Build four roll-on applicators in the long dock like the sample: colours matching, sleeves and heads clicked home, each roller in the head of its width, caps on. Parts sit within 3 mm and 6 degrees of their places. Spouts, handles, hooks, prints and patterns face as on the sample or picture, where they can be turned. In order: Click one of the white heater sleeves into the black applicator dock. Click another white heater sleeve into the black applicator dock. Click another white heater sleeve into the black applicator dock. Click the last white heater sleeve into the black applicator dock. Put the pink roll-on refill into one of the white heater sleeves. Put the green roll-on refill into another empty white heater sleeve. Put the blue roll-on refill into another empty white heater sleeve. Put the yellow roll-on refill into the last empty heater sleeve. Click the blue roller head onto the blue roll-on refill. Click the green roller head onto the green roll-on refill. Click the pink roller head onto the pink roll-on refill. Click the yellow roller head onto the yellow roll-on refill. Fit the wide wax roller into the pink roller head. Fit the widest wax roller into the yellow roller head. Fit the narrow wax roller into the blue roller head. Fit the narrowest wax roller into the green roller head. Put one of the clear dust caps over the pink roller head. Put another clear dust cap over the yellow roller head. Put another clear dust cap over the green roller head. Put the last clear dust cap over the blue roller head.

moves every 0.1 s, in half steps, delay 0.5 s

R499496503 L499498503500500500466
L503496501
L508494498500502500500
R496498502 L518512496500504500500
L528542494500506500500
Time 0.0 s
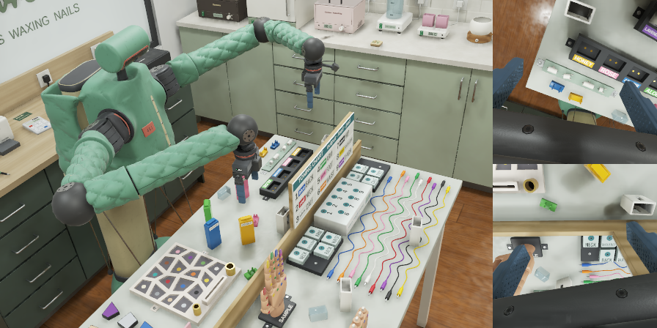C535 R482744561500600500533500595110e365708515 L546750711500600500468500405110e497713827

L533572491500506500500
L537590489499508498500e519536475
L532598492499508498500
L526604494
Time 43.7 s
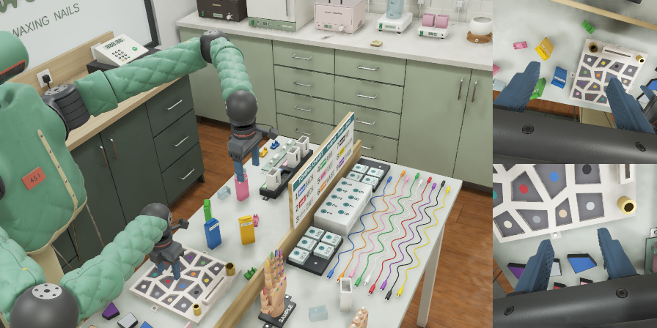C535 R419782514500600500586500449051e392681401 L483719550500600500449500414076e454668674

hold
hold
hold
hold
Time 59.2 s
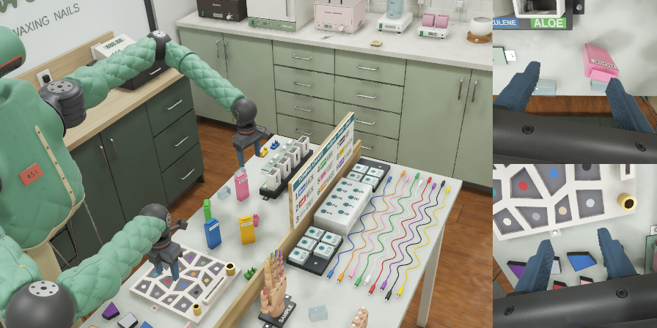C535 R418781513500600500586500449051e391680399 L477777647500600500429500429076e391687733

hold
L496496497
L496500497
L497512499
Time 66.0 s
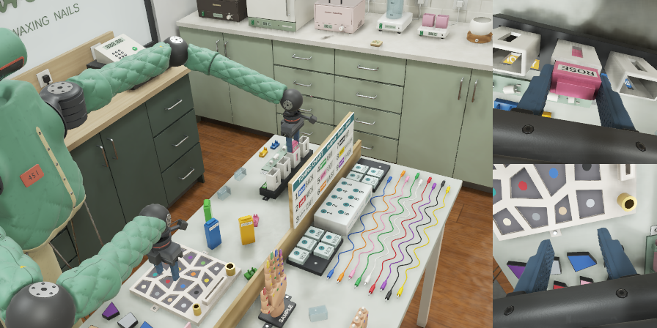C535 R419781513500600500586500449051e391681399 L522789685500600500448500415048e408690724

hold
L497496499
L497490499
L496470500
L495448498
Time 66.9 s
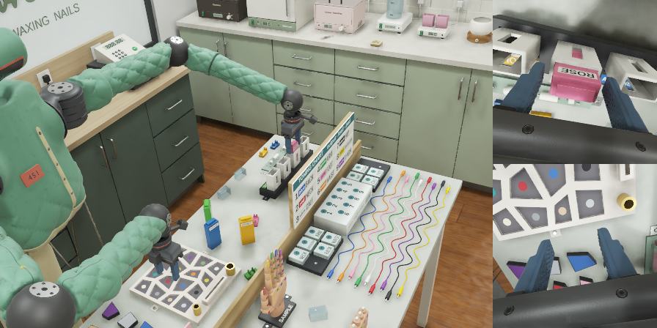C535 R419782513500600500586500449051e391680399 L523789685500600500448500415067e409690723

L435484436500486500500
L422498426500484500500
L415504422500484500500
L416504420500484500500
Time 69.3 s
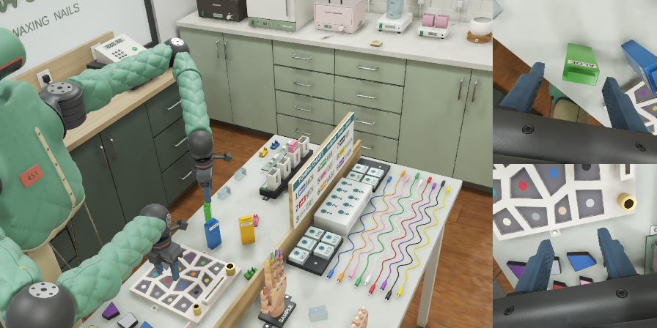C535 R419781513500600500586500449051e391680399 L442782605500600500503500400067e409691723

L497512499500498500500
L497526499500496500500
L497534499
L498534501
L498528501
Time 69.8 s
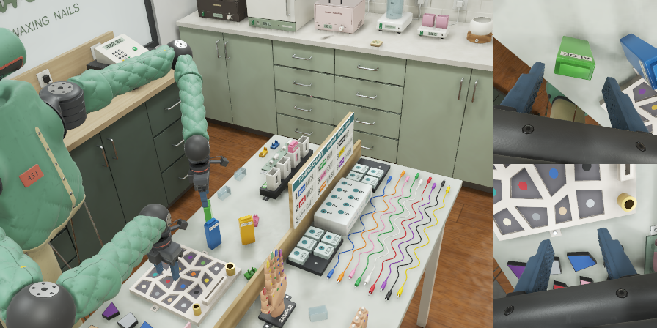C535 R419781513500600500586500449051e391680399 L439784603500600500504500400067e412693721

L497518499
L496506497
hold
hold
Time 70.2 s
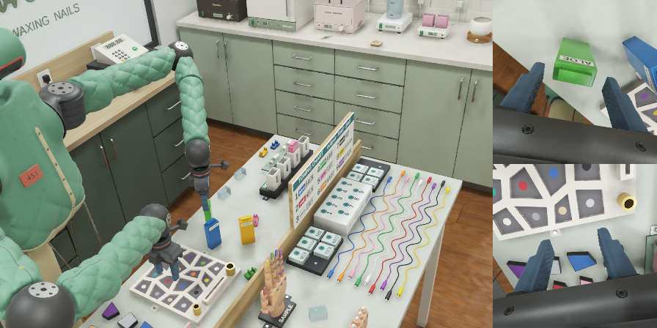C535 R418781513500600500586500449051e391680399 L439789603500600500506500400067e413695720

hold
hold
hold
L498498501
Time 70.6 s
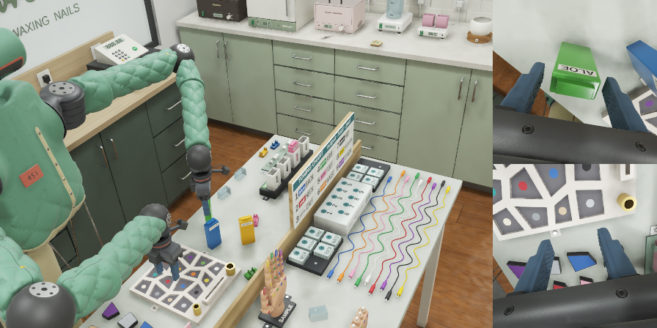C535 R419781513500600500586500449051e391680399 L440794604500600500505500400067e414696719

Le510494493
L497498499
hold
hold
L497498499500500500475
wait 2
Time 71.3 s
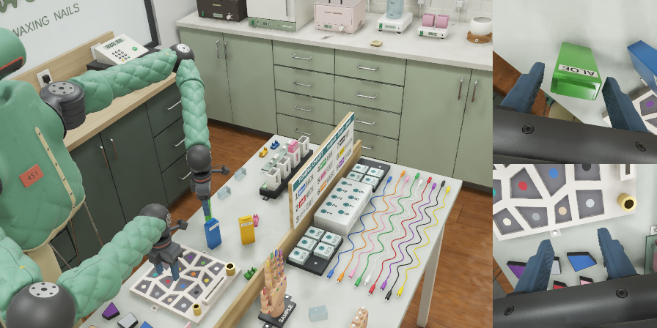C535 R419781513500600500586500449051e391680399 L440794604500600500505500400067e414696719

hold
hold
hold
L497496499500500500493
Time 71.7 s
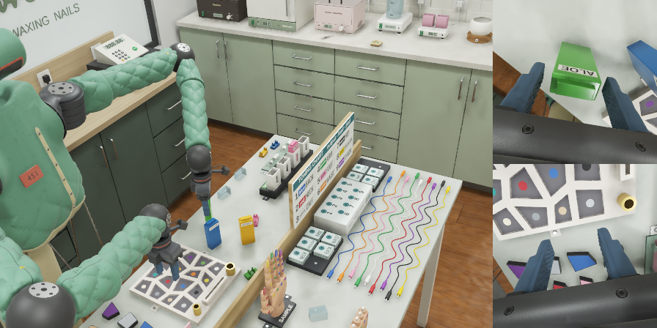C535 R419781513500600500586500449051e391680399 L440794604500600500505500400065e414695719

L497496499500500500504
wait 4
L504478505499502498500
L518458514499506498500
L538444529500512500500
L555440543502516499500
L570442551502520499500
L577446557500522500500
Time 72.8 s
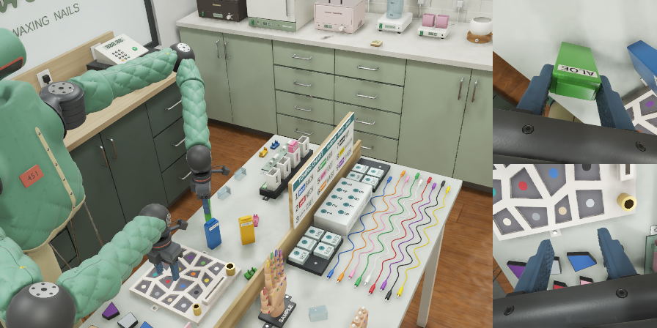C535 R419781513500600500586500449051e391680399 L440794604500600500505500400048e414695719

L580452558500522500500
L581454560500522500500
L577458557502524499500
L581458560502524499500
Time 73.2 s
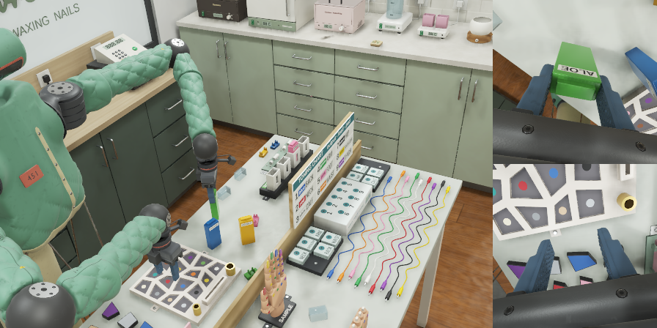C535 R418781513500600500586500449051e391680399 L447784610500600500498500400048e408691724

L581462561502524499500
L581464561500524500500e511492495
L581466561499524498500e516488492
L581470561501524497500
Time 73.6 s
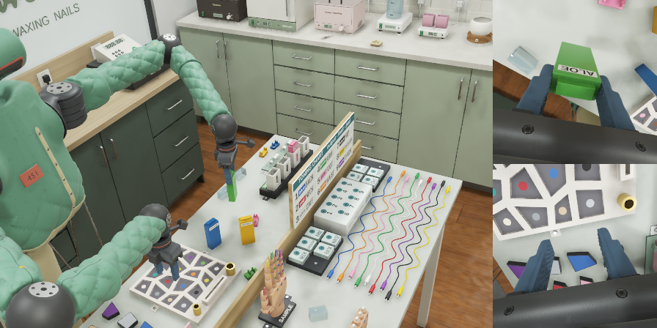C535 R419781513500600500586500449051e391680399 L464774622499600499481499402048e402688728

L571484553502520499500
L560498543502516499500
L539508528500512500500
L518514514
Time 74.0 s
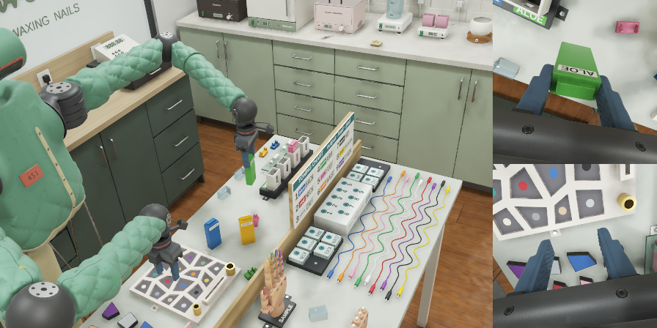C535 R419781513500600500586500449051e391680399 L482767635499600500464499407048e400687729

L504508505501502497500
L498500501
hold
hold
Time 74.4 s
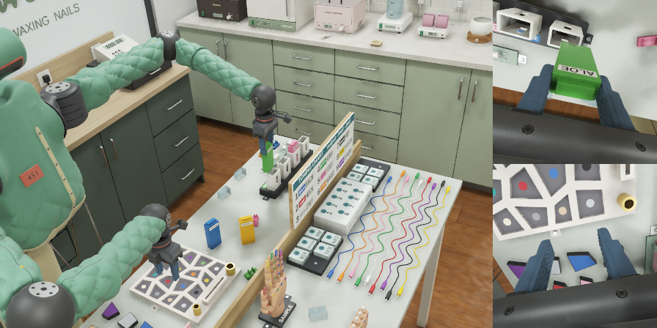C535 R419781513500600500586500449051e391680399 L498764647499600500450499413048e402685728

hold
hold
L496502497
L495506498
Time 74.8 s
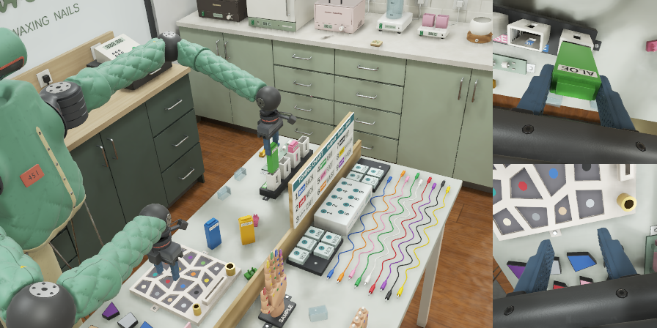C535 R419781513500600500586500449051e391680399 L501766649500600500448500415048e403686727

L495508498
L497508499
L497512499
L497520499
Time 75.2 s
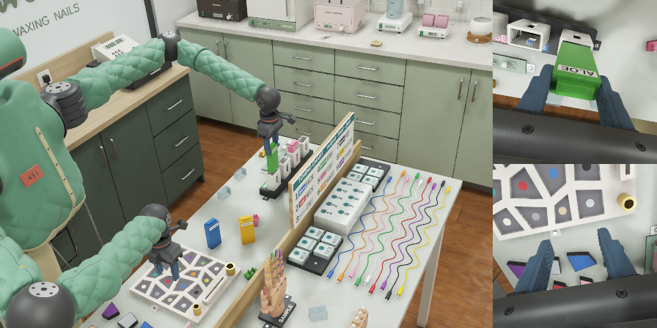C535 R419781513500600500586500449051e391680399 L501767649500600500448500415048e403686727

L497532499
L497544499
L497550499
L497548499
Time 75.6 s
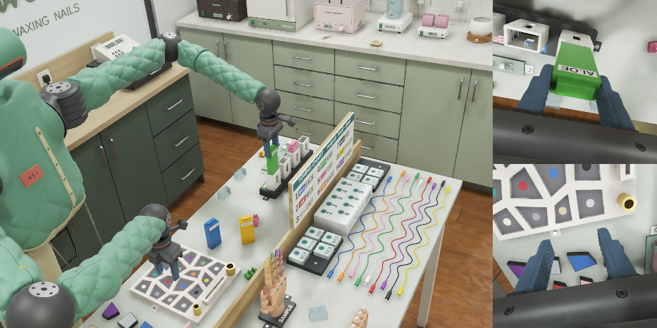C535 R418781513500600500586500449051e391680399 L501769649500600500448500415048e403686727

L496542497
L496534497
L497524499
L497514499e522504485
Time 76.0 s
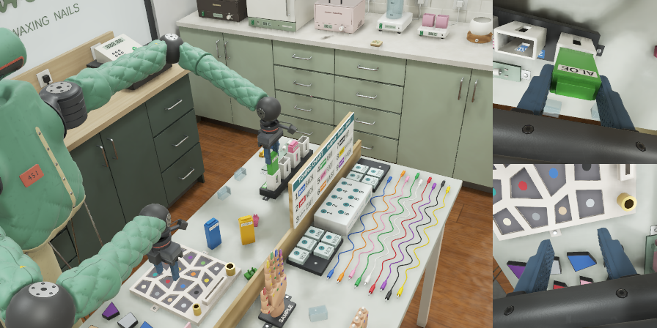C535 R419781513500600500586500449051e391680399 L501778649500600500448500415048e405688726

L497504499e520500486
L497500499
hold
hold
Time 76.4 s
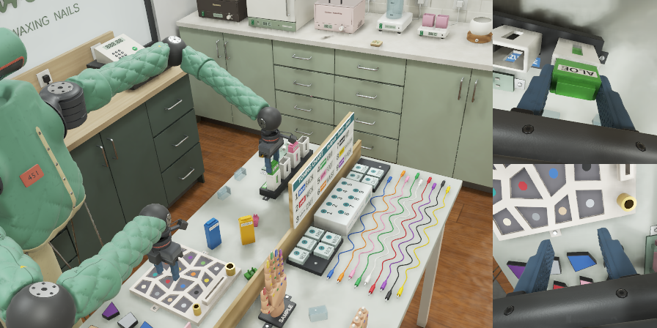C535 R419781513500600500586500449051e391680399 L501788649500600500448500415048e407690725

L497500499500500500519
hold
hold
hold
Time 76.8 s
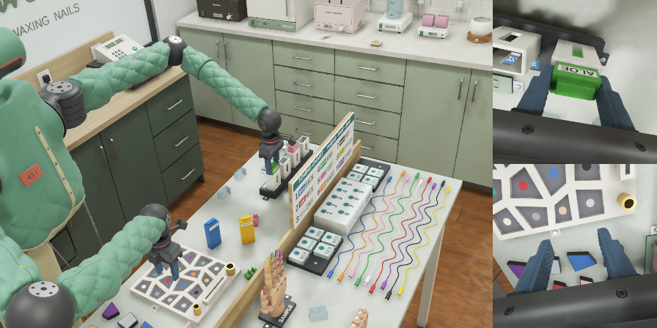C535 R418781513500600500586500449051e391680399 L501789649500600500448500415048e408690724

L496492497
L495474498
L494452496
L490430489500502500500
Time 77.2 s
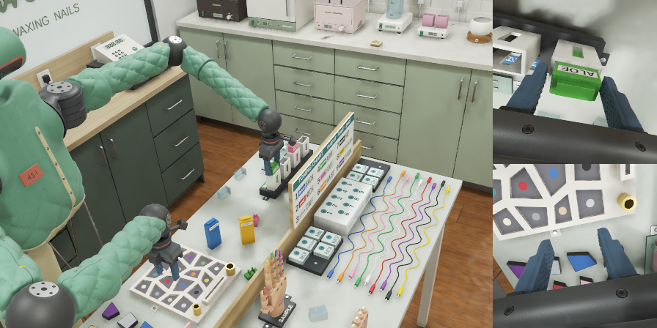C535 R419782513500600500586500449051e391680399 L501789649500600500448500415067e408690724

L484420481
L477424473500502500500
L469434466500504500500
L463446453500504500500
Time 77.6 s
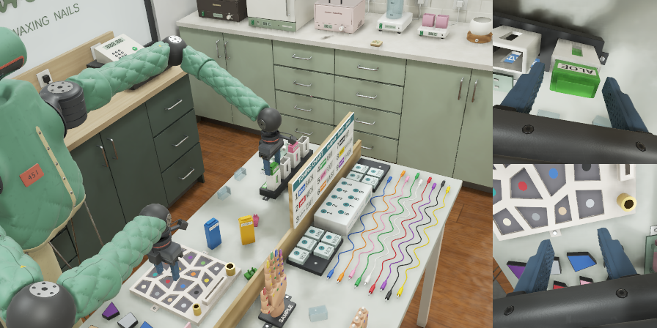C535 R419781513500600500586500449051e391680399 L500787649500600500448500415067e407690725

L456458443500506500500
L446470432501506502500
L439482427501508502500e528496485
L437496421500508500500e533494480
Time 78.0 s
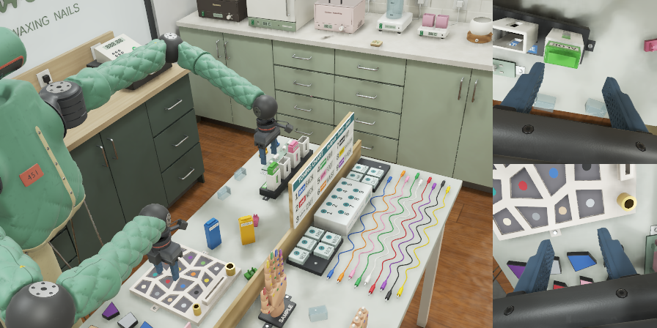C535 R418781513500600500586500449051e391680399 L497771645500600500447500415067e404687726

L433504417500508500500
L433514417500508500500
L433520417500508500500
L433524417498508501500
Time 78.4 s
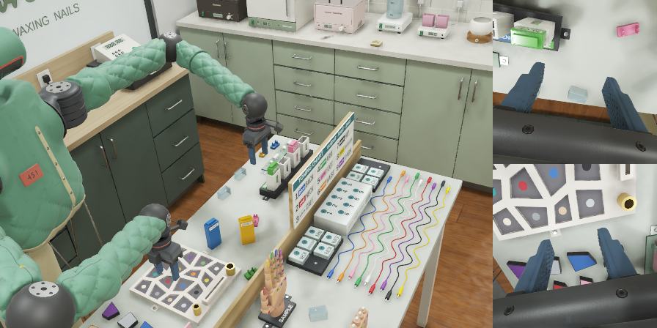C535 R418781513500600500586500449051e391680399 L487764632500600500443500418067e404686726

L433526417498510501500
L433526418500510500500e557512456
L433528417500508500500e563510446
L433530418500508500500
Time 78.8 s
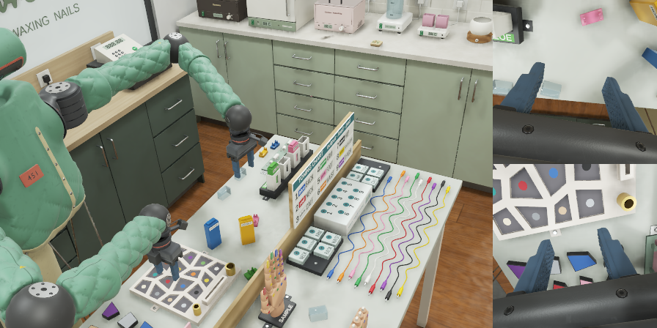C535 R418781513500600500586500449051e391680399 L474766615500600500438501421067e410686723

L435534422500508500500
L444534431498506501500
L454530444498506501500
L467526462
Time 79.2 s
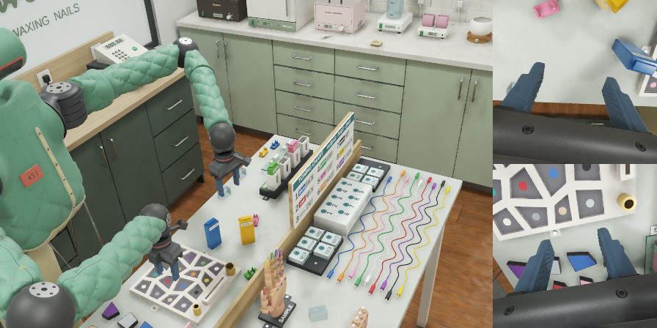C535 R419781513500600500586500449051e391680399 L460772598500600500433500426067e420689715

L482520480
L491510491
hold
L497498499
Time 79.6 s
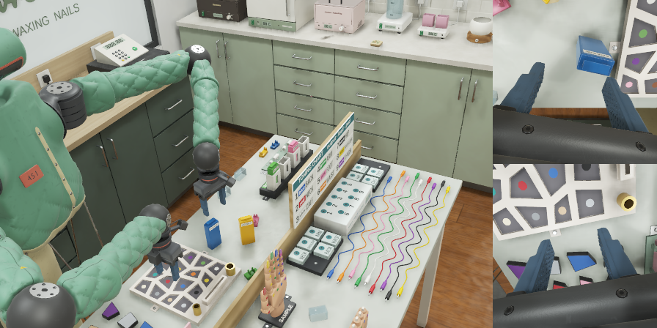C535 R419782513500600500586500449051e391680399 L448780582500600500429500429067e431693704

hold
L497500499
L497510499
L497524499500498500500e509508487
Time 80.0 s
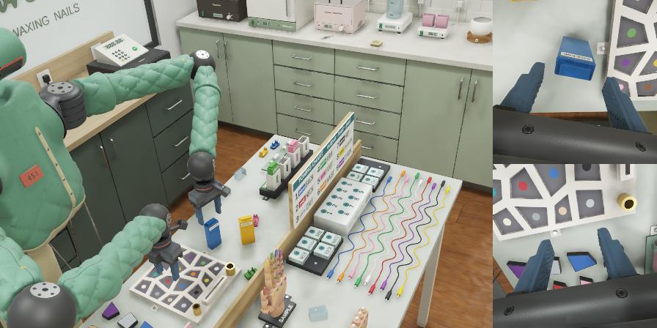C535 R419781513500600500586500449051e391680399 L445784578500600500429500430067e435696700

L497532499e509512487
L497534499e509512487
L497526499e508514488
L497518499
L497508499
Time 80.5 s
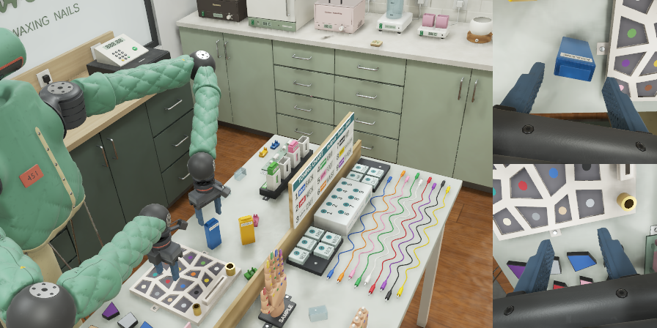C535 R418781513500600500586500449051e391680399 L445785578500600500429500430067e435697699

hold
L497498499
hold
L497498499502500499475
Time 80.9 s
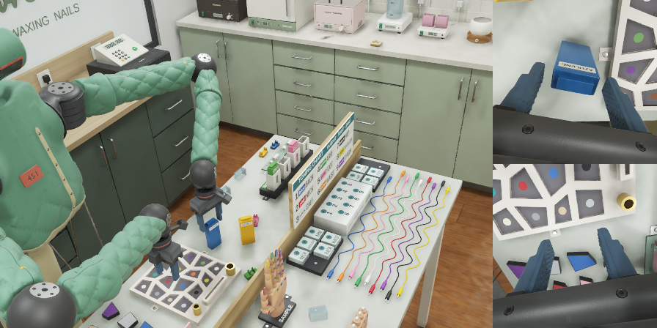C535 R419781513500600500586500449051e391680399 L445792578500600500429500429067e436699698

hold
hold
hold
L497496499
L497496499500500500493
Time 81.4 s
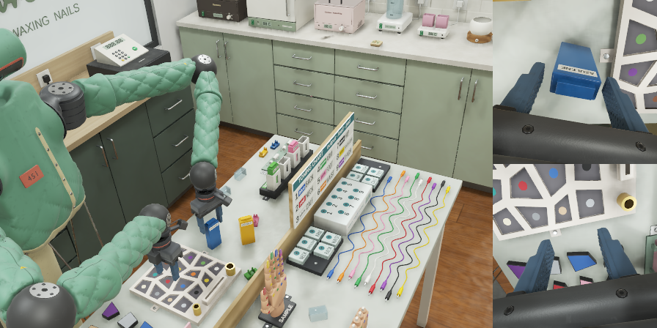C535 R418781513500600500586500449051e391680399 L445794578500600500429500429067e436700698

L497496499500500500504
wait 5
L503478507499498498500
L514460520
L528446542500496500500
L540442558
L550442569500494500500e455464550
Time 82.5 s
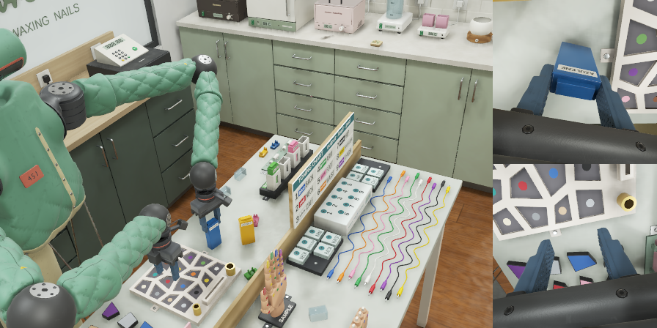C535 R419781513500600500586500449051e391680399 L445794578500600500429500429048e437700698

L554448574500494500500
L557452575500494500500
L558452577502494499500
L558454577502494499500
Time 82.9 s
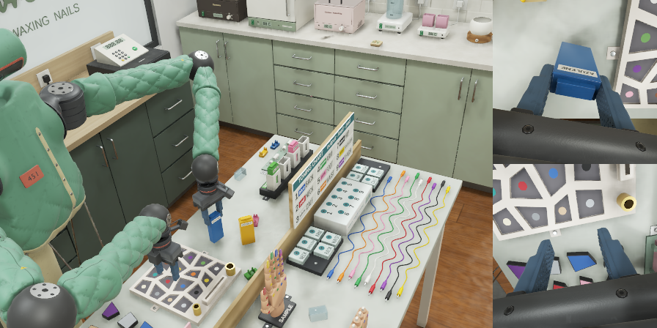C535 R419781513500600500586500449051e391680399 L449787583500600500430500428048e432697703

L556456578502494499500
L559456579500494500500
L559458579500494500500
L559458580502494499500
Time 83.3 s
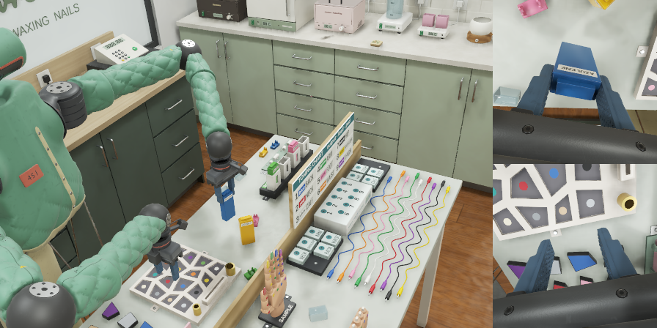C535 R418781513500600500586500449051e391680399 L460777599500600499433499426048e421690715

L558460581502494499500e482488513
L560462582502492499500e487488510
L559464580500492500500
L560468582500494500500
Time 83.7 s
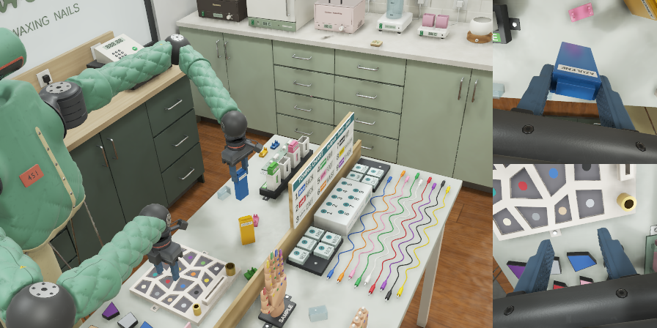C535 R419781513500600500586500449051e391680399 L473768615500600500437499423048e410687723

L560472582501494497500
L559482580501494497500
L559488579502494499500
L553504572502494499500
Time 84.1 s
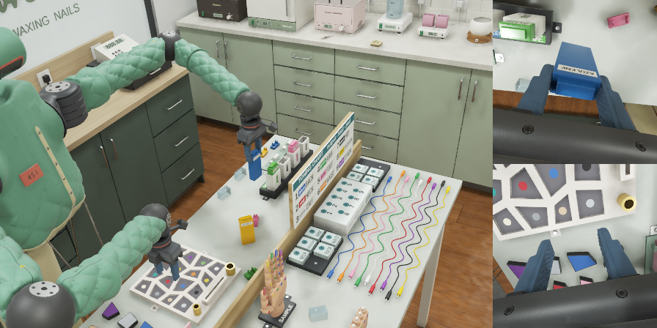C535 R419781513500600500586500449051e391680399 L486760633499600500440500420048e403685727

L547518562
L534534548500496500500
L521540530e525500488
L509538514
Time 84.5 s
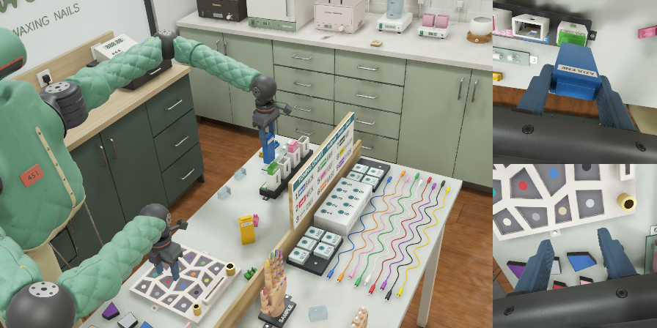C535 R419781513500600500586500449051e391680399 L500755651500600500444499417048e400685729

L503526505
L496514500
hold
hold
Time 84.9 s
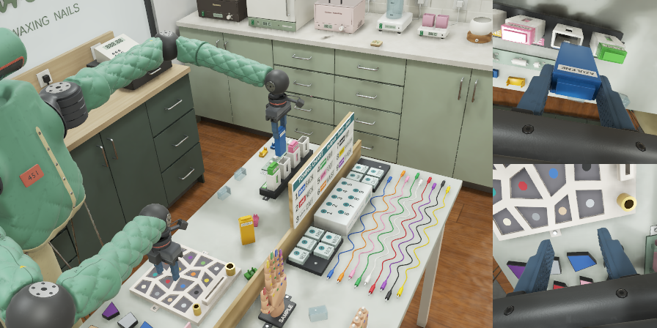C535 R419781513500600500586500449051e391680399 L510759665499600500447499415048e401685728

L497494499
hold
hold
hold
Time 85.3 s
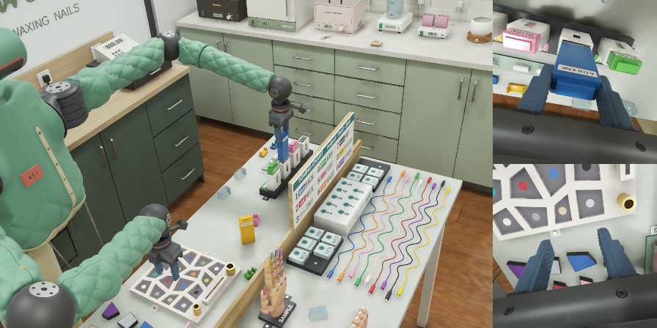C535 R419782513500600500586500449051e391680399 L512767667499600500448500415048e402685728

hold
L496494497
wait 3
L497500499
L497504499
L497508499
L497508499
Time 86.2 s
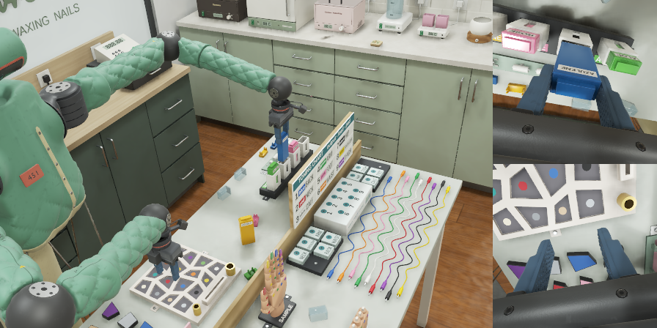C535 R419781513500600500586500449051e391680399 L512766667499600500448500415048e402685728

L496514500
L495520498
L496532497
L497544499
L497548499
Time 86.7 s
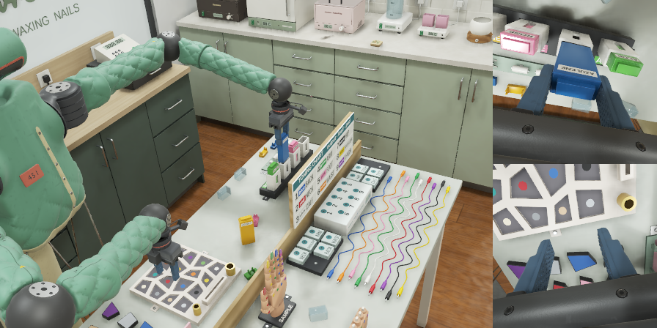C535 R419781513500600500586500449051e391680399 L512768667499600500448499415048e403686727

L497548499
L496542497
L497534499
L497524499
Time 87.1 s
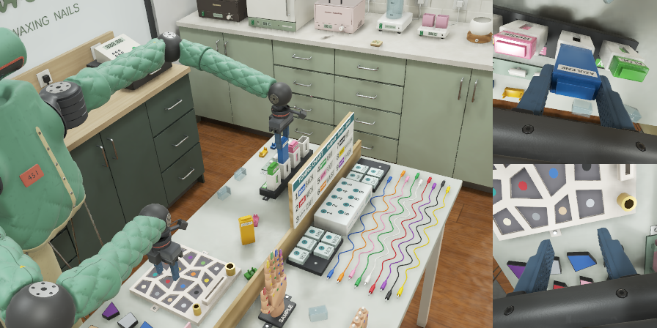C535 R418781513500600500586500449051e391680399 L511773667500600500448500415048e403687727

L497516499
hold
hold
hold
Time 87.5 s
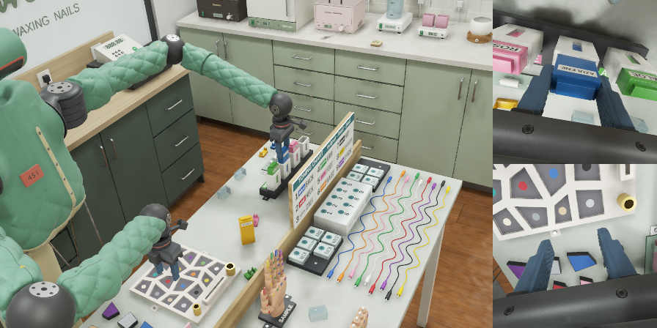C535 R419781513500600500586500449051e391680399 L511785667499600500448500415048e405689726

L497500499499500498519
hold
hold
hold
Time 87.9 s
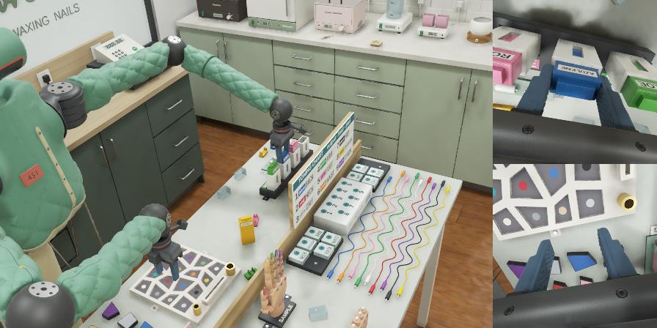C535 R418781513500600500586500449051e391680399 L511789667499600500448500415048e406690725

hold
L496494497
L496480497
L496460495
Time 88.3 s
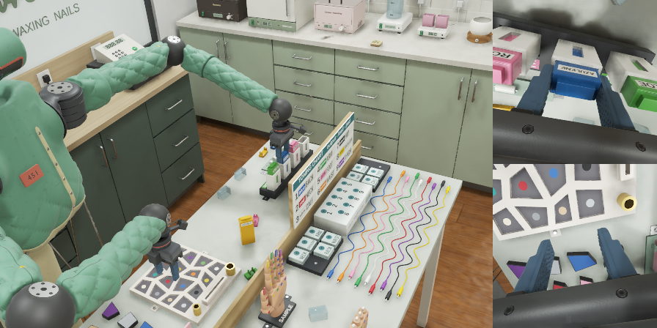C535 R418781513500600500586500449051e391680399 L511789667500600500448500415053e406690725

L494440492
L490424483500504500500
L485420472501508502500e509486496
L481426460500510500500e513482494
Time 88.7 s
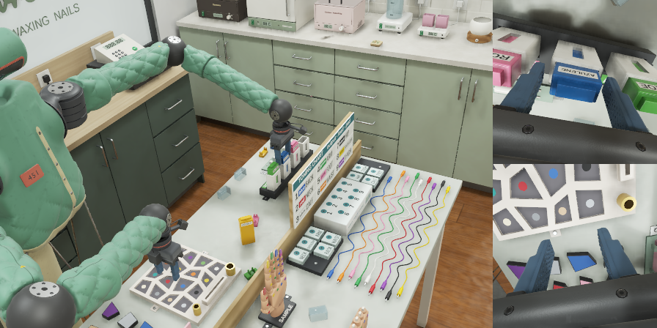C535 R419782513500600500586500449051e391680399 L512789667500600500448500415067e406690725

L477438447500512500500e515488491
L470450435500516500500
L463464420500520500500
L459478411500522500500
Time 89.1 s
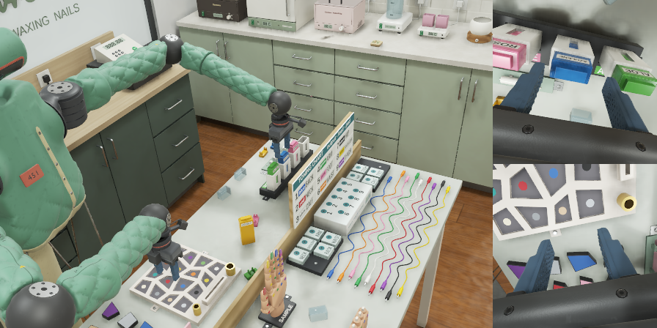C535 R419781513500600500586500449051e391680399 L511779665500600500447500415067e404688727

L458492405500524500500
L455502399500526500500
L455510399501524502500
L454518400501524502500e557500460
